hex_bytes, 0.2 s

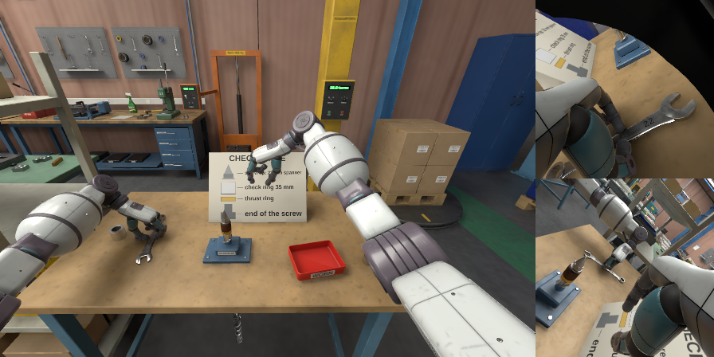R -27 367 682, -21 96 17, -98 -19 -10, 21, tips 21 29 153, 23 87 154, 8 54 93. L -449 591 619, 8 100 -6, -99 7 -14, 5, tips 25 -42 133, 26 -80 135, 9 -56 79. Base. Camera 593, 0 47 88, 100 0 0

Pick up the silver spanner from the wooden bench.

800800800800800800D2A8008008008008008008008008008007FF7E5800800800FFF800800800800800800800800800800800800
